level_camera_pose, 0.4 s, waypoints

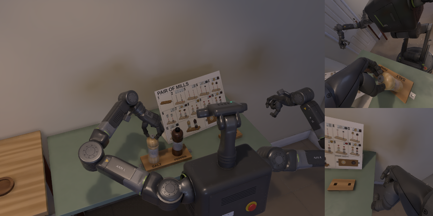R 536 989 1175, -39 92 -3, -6 1 100, 29, tips 16 17 107, 16 77 107, 6 43 74, -10 40 66, -21 40 59. L -67 971 993, 0 100 -1, -98 0 18, 29, tips 15 -24 124, 24 -68 126, 5 -69 126, -10 -42 59, -22 -41 53. Base. Camera 1164, -1 63 78, 100 2 0
R634747544461592497494501600029t500500500i500500500m500500500r500500500l500500500 L483743498500600499402500518029t500500500i500500500m500500500r500500500l500500500 B500500500

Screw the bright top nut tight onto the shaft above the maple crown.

R634747544461592497494500600029m500500499 L483743498500600500426499432029t501500500i500499500m501500500r500501506l501501505
